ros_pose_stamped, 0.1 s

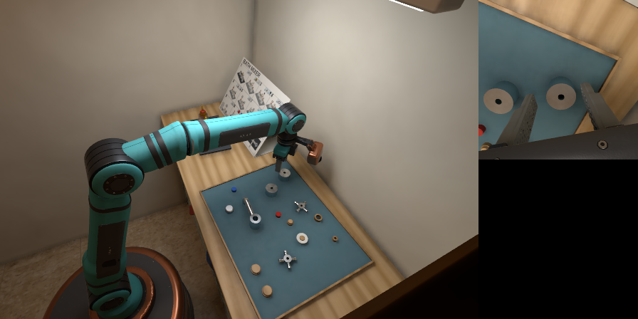R 798 -172 83, 0 1 -100, 95 32 0, 57. Camera 214 -563 825, 46 51 -73, 74 -67 0
pose: {position: {x: 0.7981, y: -0.1715, z: 0.0827}, orientation: {x: -0.582, y: -0.813, z: -0.003, w: 0.003}}
gripper: {position: 0.0566}

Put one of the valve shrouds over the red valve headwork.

pose: {position: {x: 0.8041, y: -0.1907, z: 0.0734}, orientation: {x: -0.568, y: -0.823, z: -0.001, w: 0.000}}
